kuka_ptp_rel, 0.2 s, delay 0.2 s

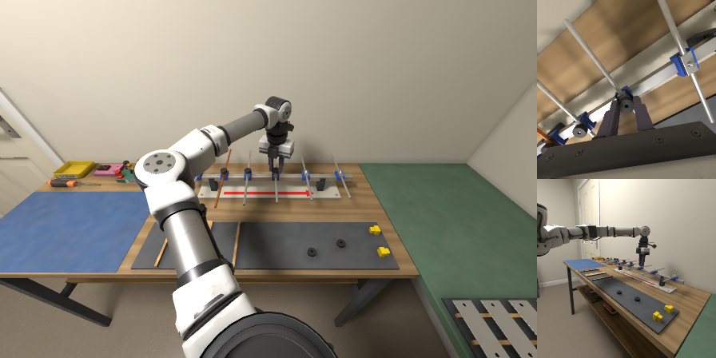R joints -39 101 89 83 79 92 -23, 818 -27 913, 0 0 -100, -35 -94 0, 25. Torso joints 570. Base. Head 0 42. Camera 254 0 1368, 74 0 -67, 0 -100 0

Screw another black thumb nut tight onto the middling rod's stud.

PTP_REL {A1 0.06, A2 -0.85, A3 -0.91, A4 -0.29, A5 0.67, A6 1.00, A7 25.81}
GRIP(15.8)
